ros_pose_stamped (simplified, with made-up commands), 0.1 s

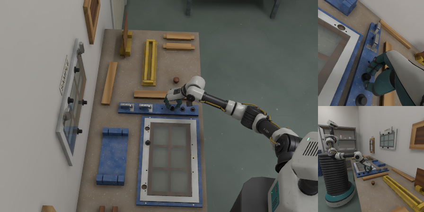R 495 -589 41, 0 0 -100, 100 -7 0, 20, tips 15 29 124, 24 64 126, 6 63 126, -10 40 66, -22 40 60. Base. Camera 467 537 1657, 5 -57 -82, -99 -13 3
pose: {position: {x: 0.4948, y: -0.5888, z: 0.0408}, orientation: {x: 0.730, y: 0.683, z: 0.001, w: 0.000}}
gripper: {position: 0.0196}
thumb: {thumb_x: 0.0151, thumb_y: 0.0288, thumb_z: 0.1242}
index: {index_x: 0.0240, index_y: 0.0636, index_z: 0.1257}
middle: {middle_x: 0.0060, middle_y: 0.0631, middle_z: 0.1258}
ring: {ring_x: -0.0097, ring_y: 0.0404, ring_z: 0.0659}
little: {little_x: -0.0218, little_y: 0.0395, little_z: 0.0596}
base: {forward: 0.0000, left: 0.0000, turn_left: 0.000}

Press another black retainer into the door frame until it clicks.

pose: {position: {x: 0.4945, y: -0.5886, z: 0.0355}, orientation: {x: 0.730, y: 0.683, z: 0.000, w: 0.001}}
gripper: {position: 0.0120}
thumb: {thumb_x: 0.0150, thumb_y: 0.0328, thumb_z: 0.1242}
index: {index_x: 0.0240, index_y: 0.0576, index_z: 0.1247}
middle: {middle_x: 0.0060, middle_y: 0.0571, middle_z: 0.1248}
ring: {ring_x: -0.0097, ring_y: 0.0405, ring_z: 0.0659}
little: {little_x: -0.0217, little_y: 0.0395, little_z: 0.0596}
